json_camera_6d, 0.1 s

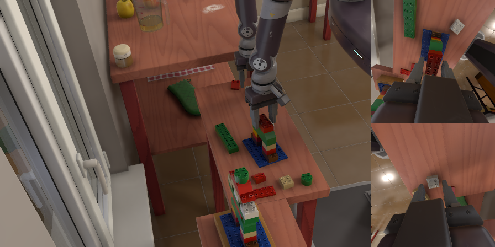R 231 -151 1578, 12 75 65, -99 16 0, 45. L 233 -9 1304, 12 75 65, 94 -30 17, 45. Base. Camera 1759, -12 -75 -65
{"right": {"position": [0.231, -0.151, 1.578], "rotation": [0.099, 0.645, -0.758, -0.988, 0.156, 0.003], "gripper": 0.045}, "left": {"position": [0.233, -0.009, 1.304], "rotation": [-0.320, -0.593, 0.739, 0.939, -0.300, 0.166], "gripper": 0.045}, "base": [0.000, 0.000, 0.000]}

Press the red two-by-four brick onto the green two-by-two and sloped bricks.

{"right": {"position": [0.231, -0.150, 1.578], "rotation": [0.099, 0.645, -0.758, -0.988, 0.156, 0.003], "gripper": 0.045}, "left": {"position": [0.233, -0.011, 1.302], "rotation": [-0.320, -0.592, 0.739, 0.939, -0.301, 0.166], "gripper": 0.045}, "base": [0.000, 0.000, 0.000]}
